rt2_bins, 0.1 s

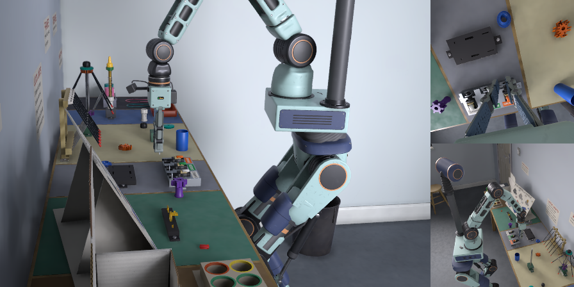R 447 149 820, 1 0 -100, 16 -99 0, 19. Base. Camera 346 1745 1322, -4 -95 -30, -100 3 4

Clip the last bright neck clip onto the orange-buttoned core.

0 124 127 124 128 128 128 237 128 128 128
